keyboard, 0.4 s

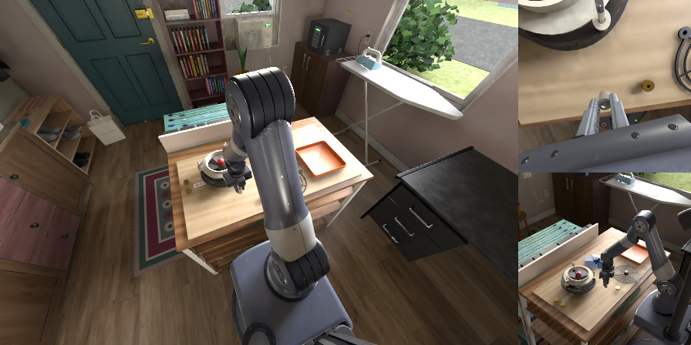R -88 665 427, 0 100 0, 87 0 48, 19. Base. Head -22 52. Camera 797, 0 79 62, 100 0 0

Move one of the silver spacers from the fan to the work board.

> d1 f64 x3
